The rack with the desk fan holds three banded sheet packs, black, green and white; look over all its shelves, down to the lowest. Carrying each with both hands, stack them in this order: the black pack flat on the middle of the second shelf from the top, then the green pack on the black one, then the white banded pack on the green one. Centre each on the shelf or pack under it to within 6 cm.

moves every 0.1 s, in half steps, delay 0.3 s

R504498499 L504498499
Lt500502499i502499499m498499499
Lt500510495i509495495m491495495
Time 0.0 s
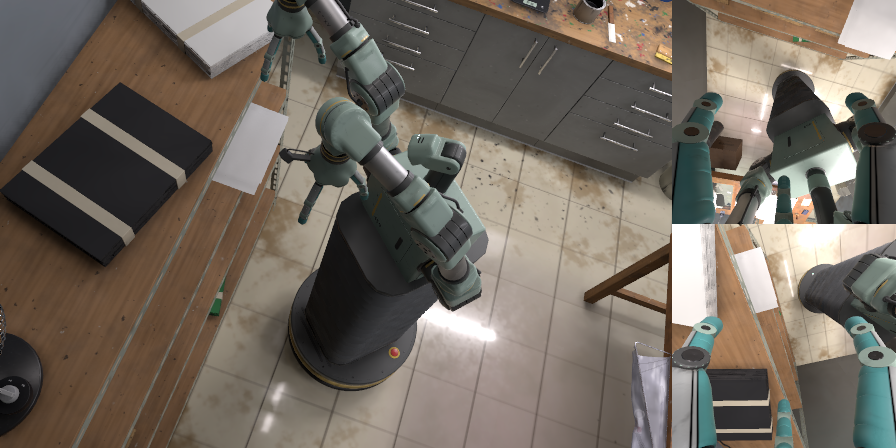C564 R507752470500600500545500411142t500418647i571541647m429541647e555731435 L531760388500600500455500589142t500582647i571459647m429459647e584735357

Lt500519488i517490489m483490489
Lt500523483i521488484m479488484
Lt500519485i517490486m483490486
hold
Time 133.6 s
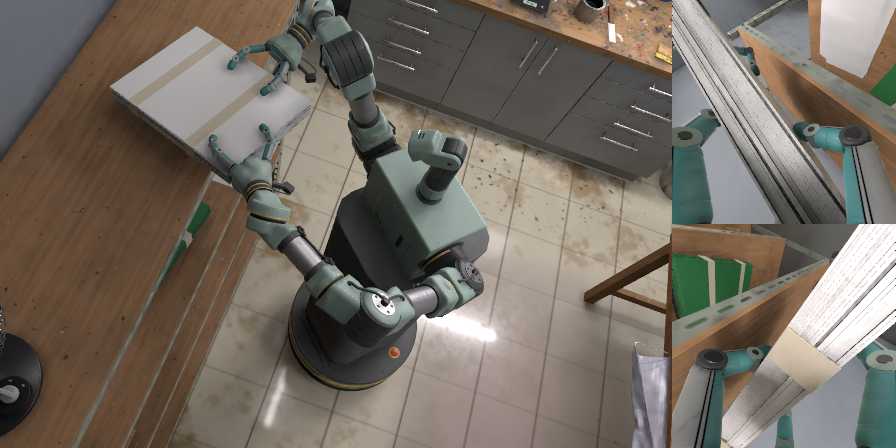C564 R489782469437533430473406480087t500479641i554540645m444534647e540729450 L485779422471535589508594466085t500519640i553460646m443467646e556763322

R492454434491478504500 L532430437484478504500
R491446420486472503500 L538418426480474503500
R487442411484470504500 L542410418478470504500
R486442402484468504500 L543406417476470505500
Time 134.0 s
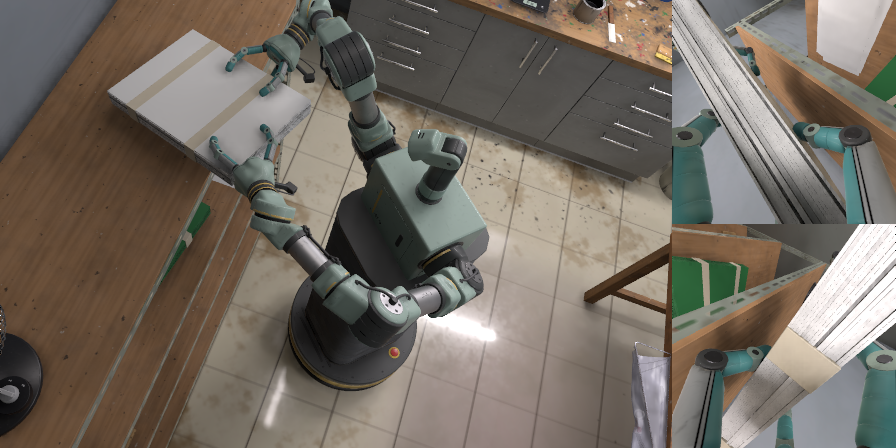C564 R488779464441531425474405481087t500479641i554540645m444534647e542729448 L486774417466538586510593463085t500519640i553460646m443467646e563756321

R488444400484468504500 L543406417475470503500
R491446397484468502500 L543410417475470501500
R496450394483468500500 L548412418476470498500
R505456395481470496500e513502472 L553418420476470494500
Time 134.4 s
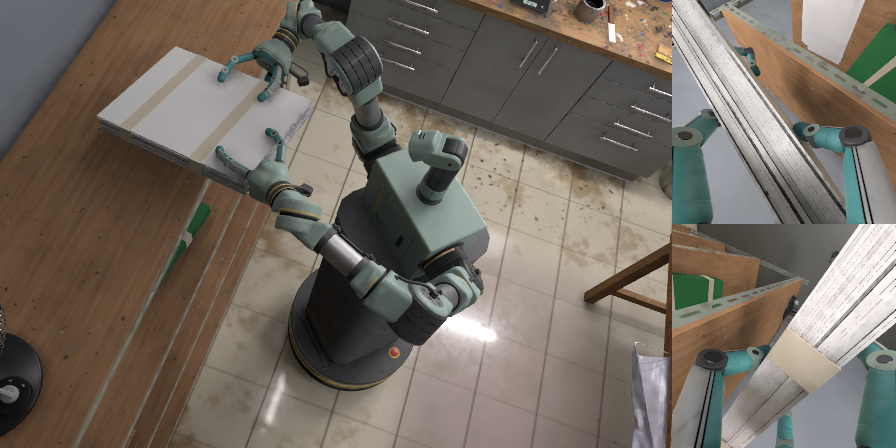C564 R485771450454523414477404487087t500479641i554540645m444534647e544728445 L492761404453546576516589457085t500519640i553460646m443467646e580743321

R516462396482472492500e517500472 L559422424475470490500
R529470401484472487500e520500475 L564430431477472485500e557468536
R539476410487474483500e524498478 L566438438478476483500e536478527
R547486420488478481500e524498480 L564450448481478477500e519486521
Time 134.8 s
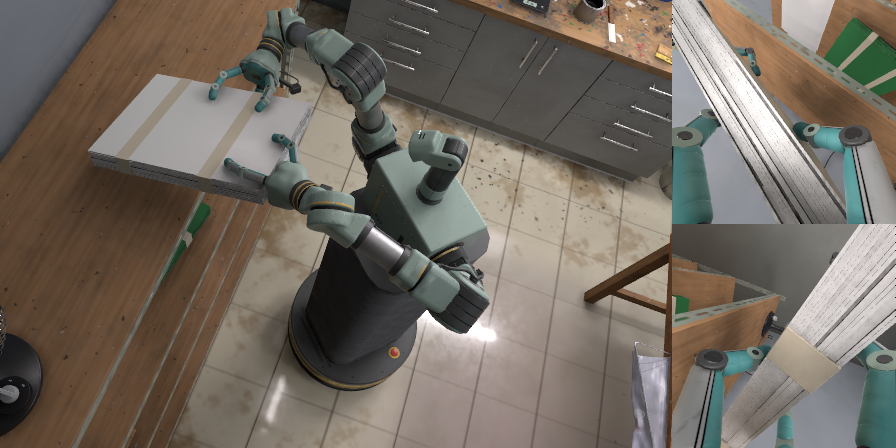C564 R484764433470513406476403494086t500479641i554540645m444534647e547728441 L498748390443555561526583450085t500519640i553460646m443467646e595734326

R551494431490480480500 L560458456482482475500e506490521
R553502441491482478500 L557468463486484473500e496492523
R552506452493484477500 L553474471487486473500e490496523
R553510460496486478500 L550480479488488475500e485498523
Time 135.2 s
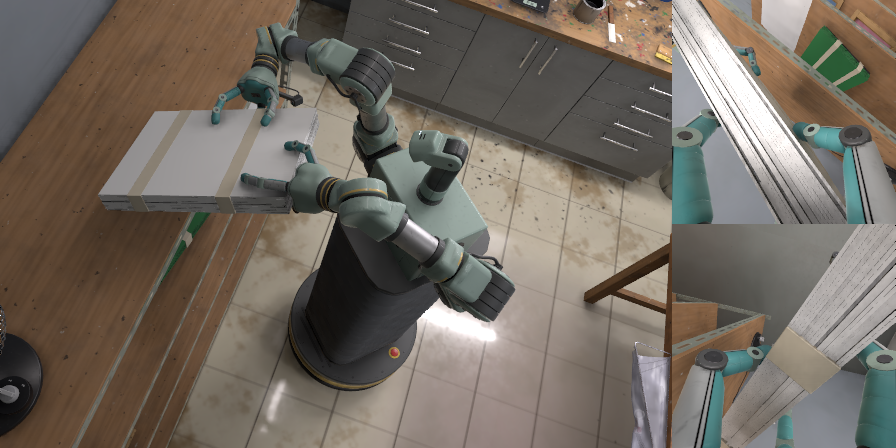C564 R490760419484506401466406500087t500479641i554540645m444534647e551728438 L507739380441566547541574447085t500519640i553460646m443467646e601731329

R552510467497486480500 L547484484490488474500e481498522
R551514472499488479500 L544490487491490476500e481496524
R551518476499488479500 L541496489493490475500
R549520477499488479500 L539500490493492475500
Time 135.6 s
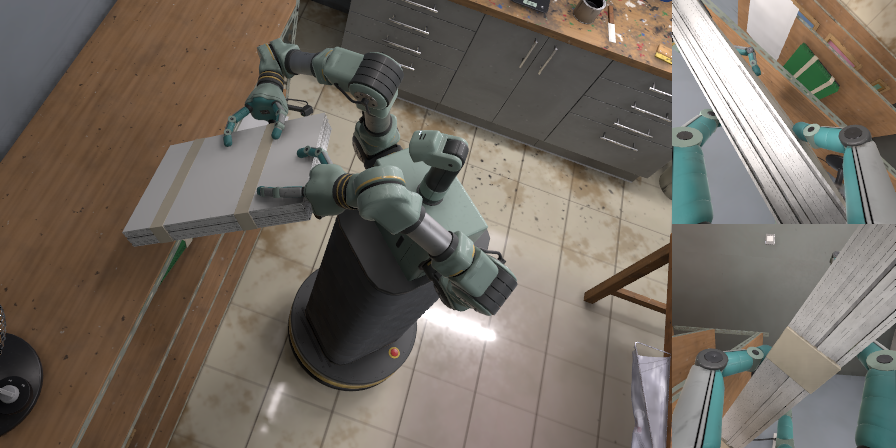C564 R498762411493502400453412501087t500479641i554540645m444534647e555727436 L515736375448576539556564448085t500519640i553460646m443467646e600730332

R547524478499488481500 L537504490493492475500e479500519
R545532478499488481500 L534514489493492475500
R543542479501490480500 L529524487495494476500
R537552479502492482500 L524538484496494478500
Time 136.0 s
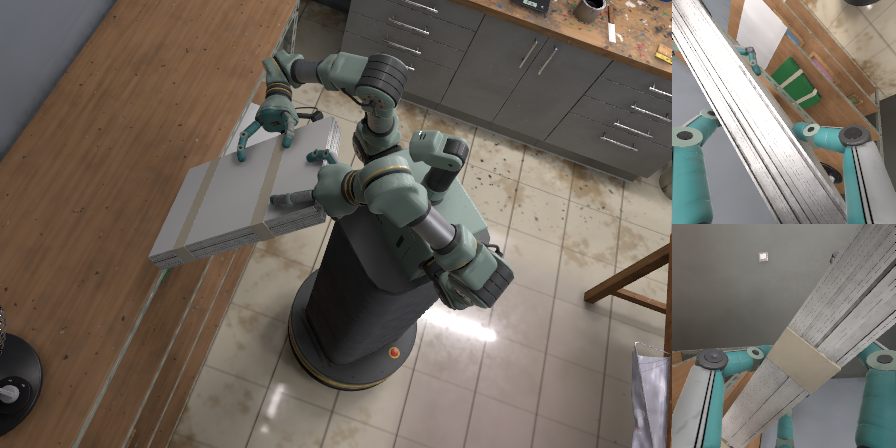C564 R505765407499500400441419500087t500479641i554540645m444534647e557727436 L521736372457584533567554450085t500519640i553460646m443467646e599730335

R533558479505492485500 L519550482499496481500
R523562483507494489500 L514558482501498485500
R516564485508494493500 L510564481502500489500
R507564489510498498500 L504568481503502492500
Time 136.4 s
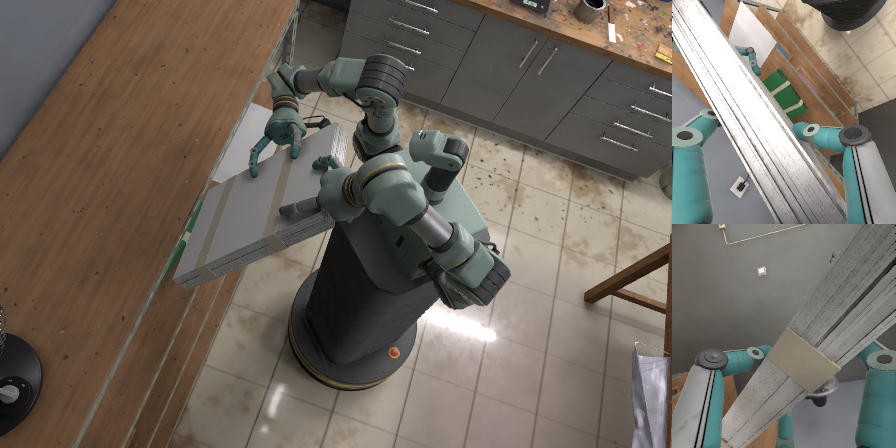C564 R511772403504498400431427499087t500479641i555540645m445535647e555728435 L524741370466589530576545453085t500519640i553460646m443467646e598730333

R502562493511498500500 L498568484505502496500
R496558495510500505500 L494568485506504500500
R490556497511502507500 L491568486507506502500
R489554498512502508500 L491568486508506503500
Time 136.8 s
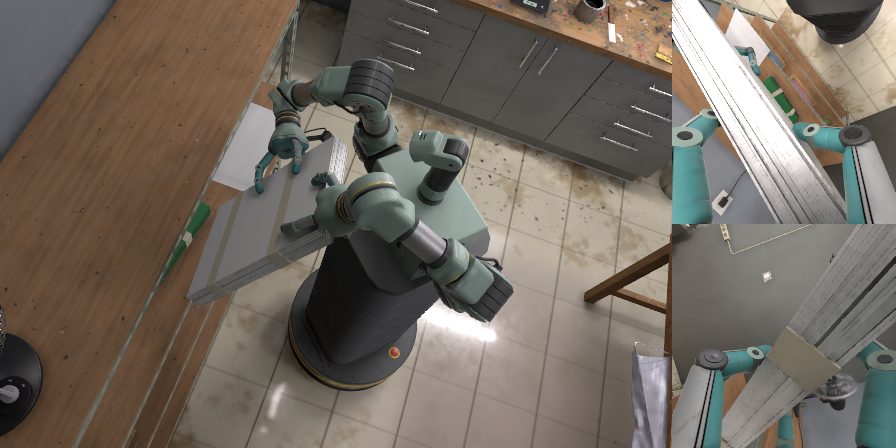C564 R513783401506501400427432495087t500479641i555540645m445535647e547730432 L525752367472590532579541455085t500519640i553460646m443467646e599733325

R487554501512502510500 L489568487508508505500
R485552501512504510500 L487568488507508506500
R484552502513504512500 L485568489507508508500
R482550503513504512500 L483566489507508508500
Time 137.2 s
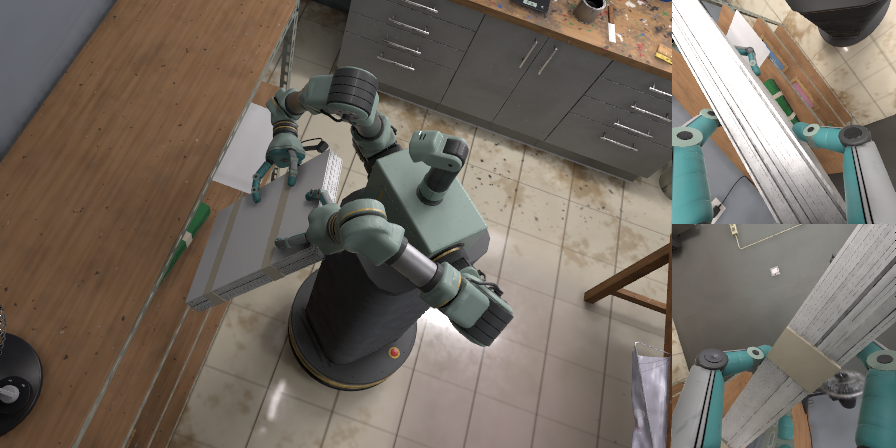C564 R511793400504506400428431493087t500479641i555540645m445535647e539734430 L523763364471588537578544456085t500519640i553460646m443467646e600738315

R480550503514504514500 L483566489508508510500e491534459
R478548504512506515500 L481566490508510510500e490534461
R478548504512506515500 L479566491506510511500
R478548504512506515500 L479566489507510512500
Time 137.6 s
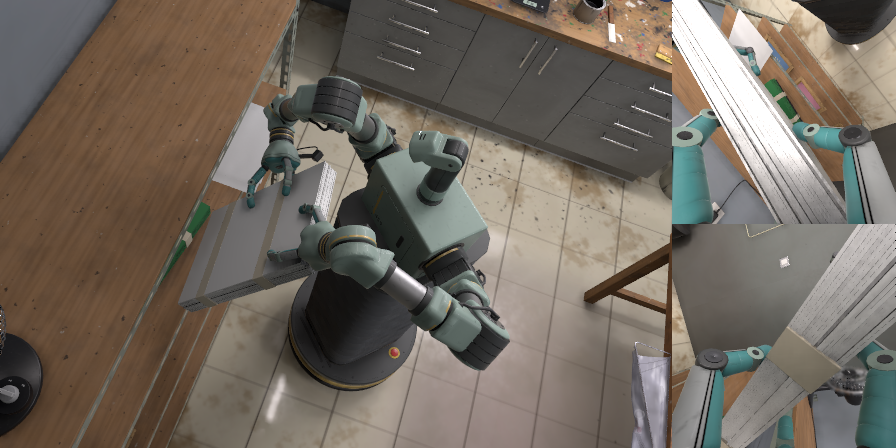C564 R508802400501511401430429491087t500479641i554540645m444535647e532738427 L519775362469585543575549456085t500519640i553460646m443467646e599744307

R478548504512506515500 L477566490507510512500
R475548503513506517500 L477568490507510512500
R475548503515506516500 L477570490507510512500
R476550505513506517500 L475570490507510512500
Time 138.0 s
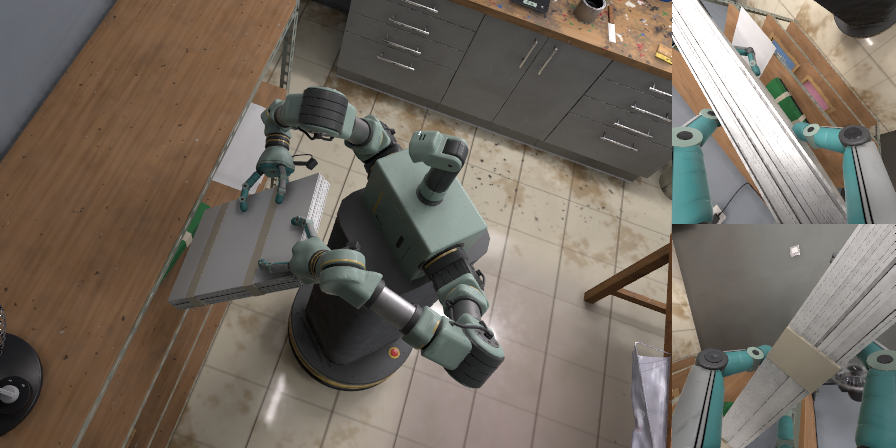C564 R504810400496517401434426490087t500479641i554540645m444535647e526743424 L515786361466581548571556456085t500519640i553459646m443467646e598750300

R476550505513508517500 L473572491508512514500
R474552505513508517500 L471574492508512514500
R474554505513508518500 L471576492506512515500
R474556505513508518500 L469578492506512517500
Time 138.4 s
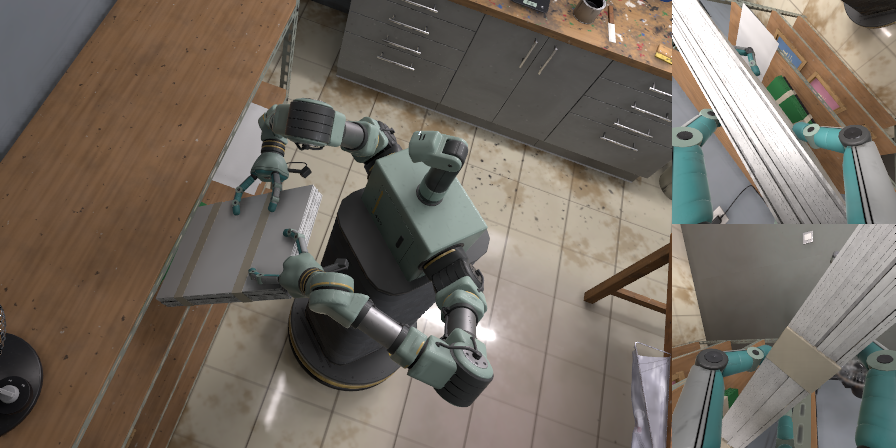C564 R499818400491522403438422488087t500479641i554540645m444535647e520749420 L511797359464576554565562457085t500519640i553459646m443467646e594758293

R474558505513510518500 L467580491506512517500
R472560506514510520500 L463584493507512519500
R471562507514510520500 L461586493507514519500
R469564508515510522500 L459588492507514519500
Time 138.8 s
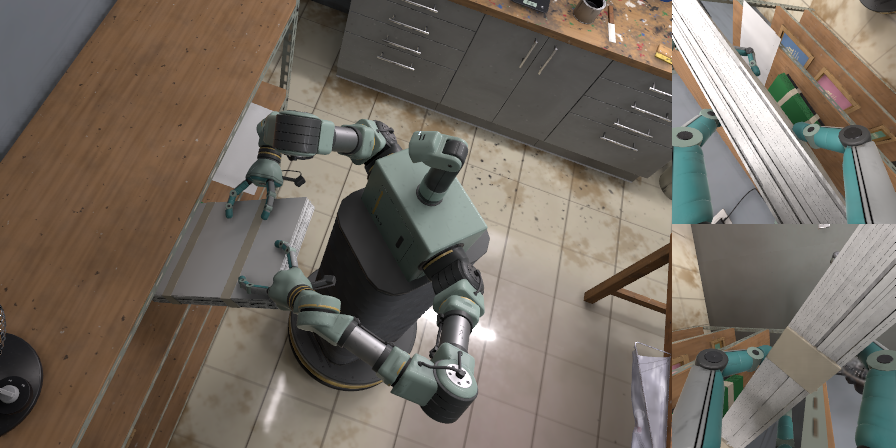C564 R495828401484527405444418487087t500479641i554540645m444535647e514756417 L505810358461569561557570457085t500519640i553459646m443467646e590769288

R466564506515512522500 L457590493508514521500
R465566509516512524500 L453594494509514522500
R461568510516512526500 L450596498507514525500
R456566514515512528500 L443598502509514529500
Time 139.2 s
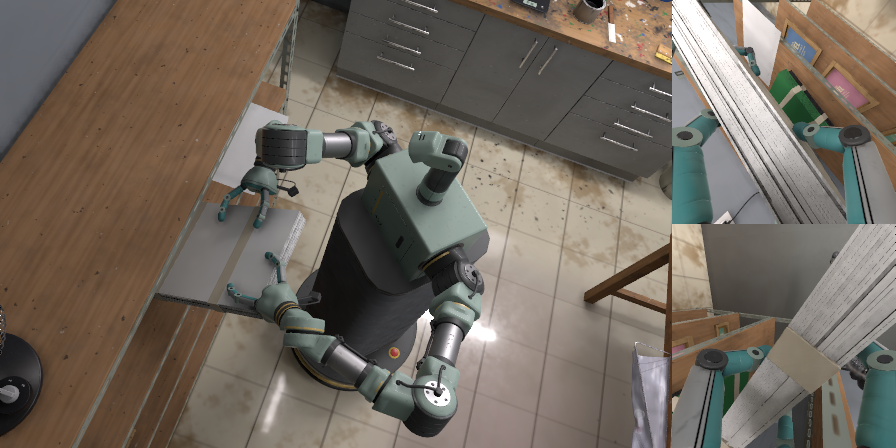C564 R489838401475530408451414485087t500479641i554540645m444534647e508765414 L498824357459562567548577458085t500519640i553459646m443467646e583783283

R450564519517512532500 L436596507510514531500
R443554530519512533500 L429592516513514534500
R436546539520510535500 L423586527513512534500
R432544545520510531500 L419582535511510530500
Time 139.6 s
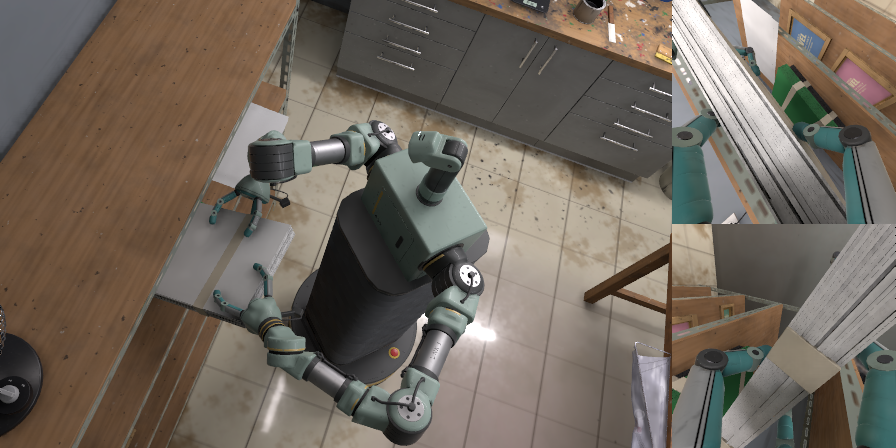C564 R482850403465533412460410482087t500479641i554540645m444534647e502776412 L489840357457552574535585461085t500519640i553459646m443467646e576803281

R431548550520508524500 L419580539511508524500
R433554549517508517500 L419582541509508518500
R435558548516508513500 L421584541509508514500
R440560544514508510500 L427582538508508510500
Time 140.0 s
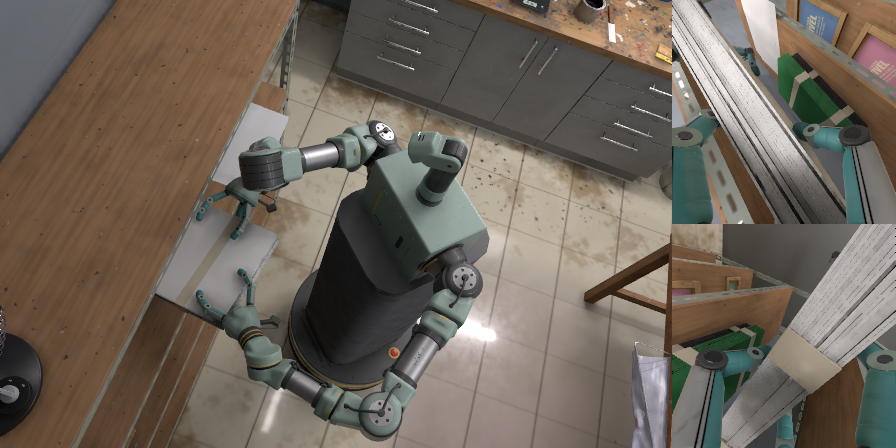C564 R471858408454534418474406476087t500479641i554540645m445534647e497786412 L476854361455538581519593467085t500519640i553459646m443467646e567825287

R447558541514506508500 L434578536507506506500
R460556535512506504500 L449572528504504505500
R471554526 L463566521501504504500
R485554516509502501500 L479560512501502502500
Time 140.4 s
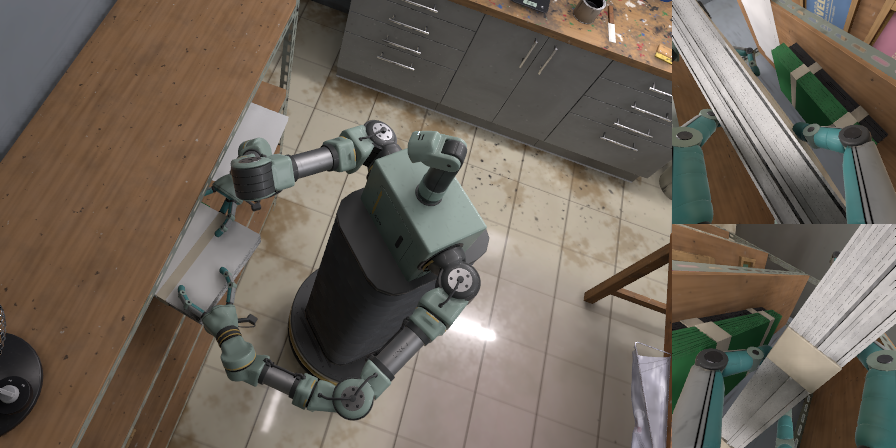C564 R460869415449537422478407471087t500479641i554540645m445534647e494799412 L463867368457529585512596473085t500519640i553459646m443467646e556840301

R495552510506500500500 L491556505498500501500
R502546506506500498500 L501548502497500499500
R506538504 L504538499
R508524503 L506524498
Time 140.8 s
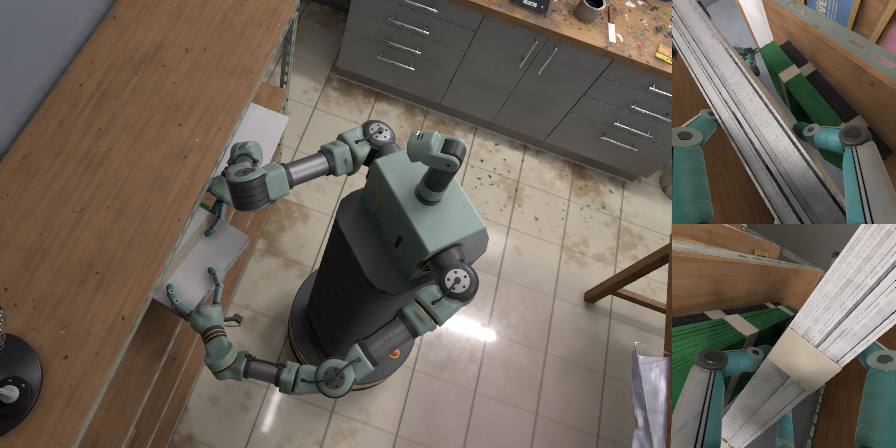C564 R454878419447539425477408468086t500479641i554540645m445534647e493810411 L457879371459527587512596476085t500519640i553459646m443467646e550847312

Ri499486501m501494501 Lm503507501
Rm501493501 Li500510501
Ri498487501m500492501 Li499509501m502508501
hold
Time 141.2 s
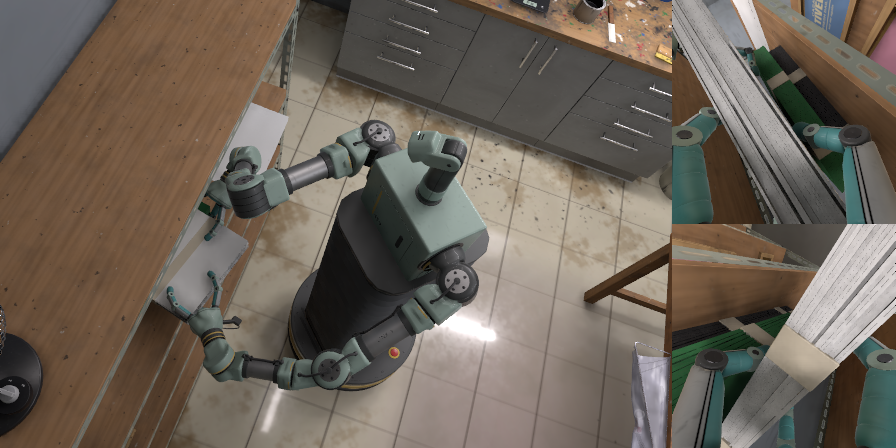C564 R454885419447540425477408468087t500479641i556539645m446537647e493816411 L457885371459527587512596476085t500519640i555461646m444464646e549850315

Li498509501
R505498502t500515492i496494501m501496501 L504496500t500488493i498505501m502505501
Rt500505498i499497501m500498501 Lt500496498i500502500m500502500
Rt500499500i501500500m499500500 Lt500501500i501500500m499500500
Rt500498500i502501500m498501500 Lt500502500i502499500m498500500
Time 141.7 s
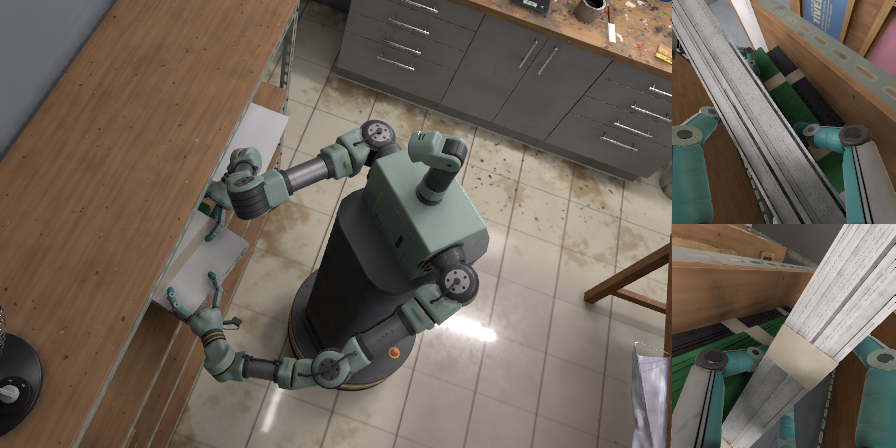C564 R454885419446539425477408468087t500479641i556538645m446537647e493816411 L457886371459526587511596476085t500519640i555462646m444464646e549850315

Rt500499499i504502500m496501500 Lt500502499i503498500m496499500
Rt500499499i505502500m495502500 Lt500501499i504497500m495498500
Rt500477502i510503500m486504499 Lt500524503i511497500m487496500
Rt500463502i508500501m484504499 Lt500542504i510499501m485496500
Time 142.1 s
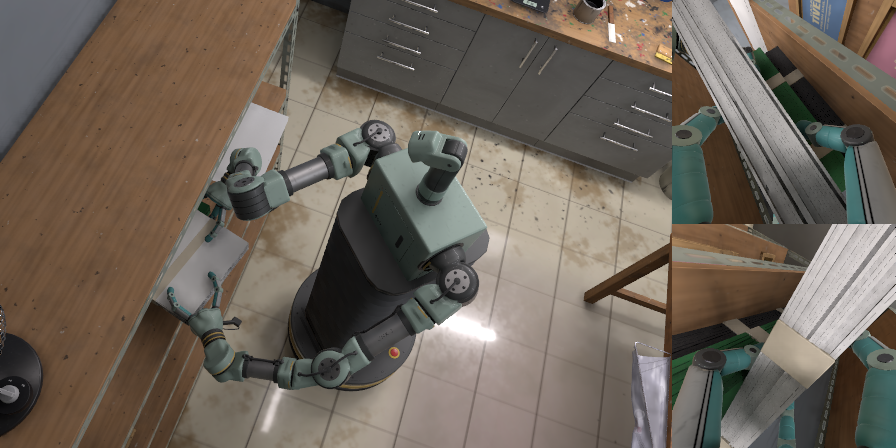C564 R454886419447540426477409467092t500473643i557539645m445538647e493816410 L456886371459527587512596475090t500524642i556461646m444463646e549850315

Rt500462501i504498501m488502499 Lt500539502i506502500m491498500
Rt500481501i498495501m498498500 Lt500520501i499505501m500502501
Rt500496501i495495501m505496501 Lt500503501i496505501m506504501
R503498501i494495500m507495500 L505498502t500498501i495505500m507505500
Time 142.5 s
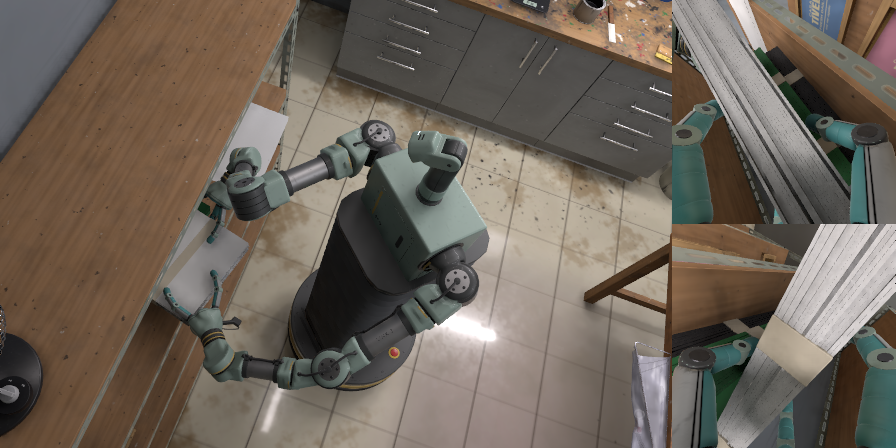C564 R454885419447541426477409466127t500447646i567542646m430543646e493816410 L456886371459528587512596475127t500554646i567458646m430458646e549849315

R503500501i494496500m506496500 L506498504i494504500m507504500
Ri494496500m506496500 Li494504500m506504500
Ri495497500m505497500 L506498504i494503500m506503500
Rm506497500 Lm506503500
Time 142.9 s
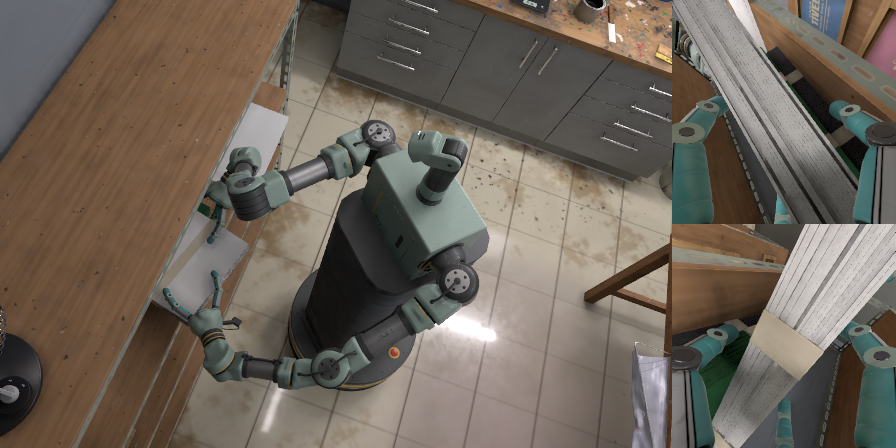C564 R454885419447541426477409466124t500436647i561536647m435538647e493816410 L456886371459528587512596475124t500564647i562464647m435463647e549849315

Rm506496500 Li497502500m505503500
Ri498499500m505497500
hold
Ri498498500
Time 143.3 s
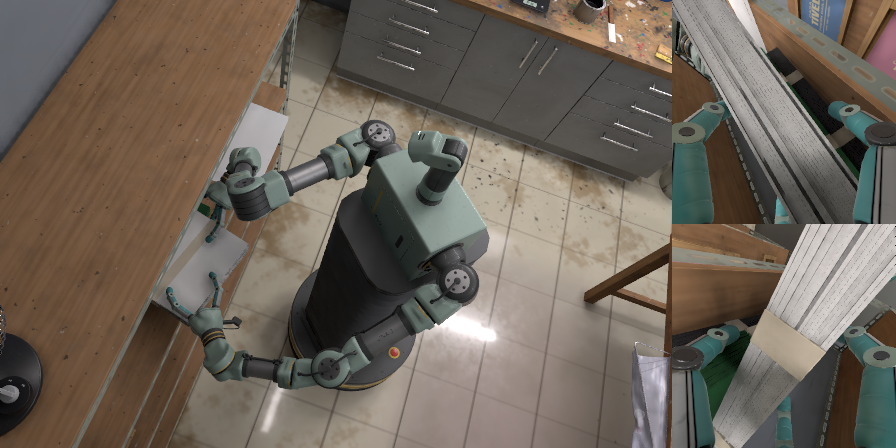C564 R454886419447541426477409466115t500437647i557533646m441534647e493816410 L457886371459528587512596475114t500563647i556467647m442466647e549849315

Lm501501500
R509496507m502498500 L509496495
R521492516502500499500i498498501 L516492479m502501500
R536486527i497497501m502498500 L524490461
